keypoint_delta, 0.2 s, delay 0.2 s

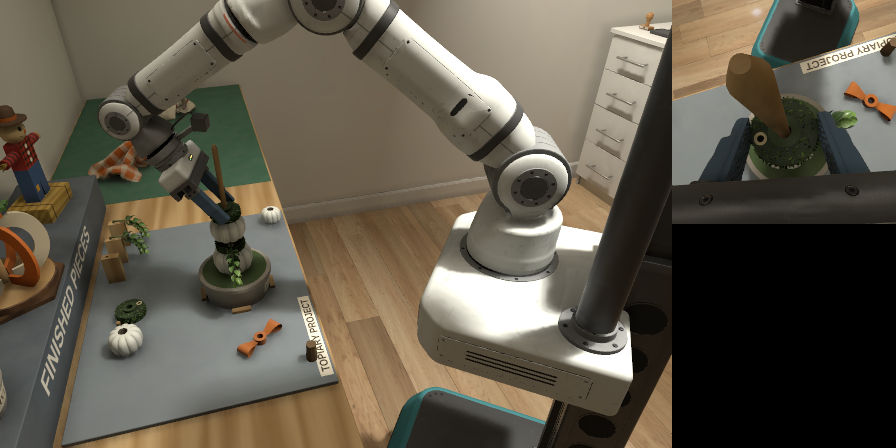R -213 466 765, 57 82 2, 4 0 -100, 54. Base. Camera 668, -1 55 83, 100 2 0

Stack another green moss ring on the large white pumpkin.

R500500500499500513500500487
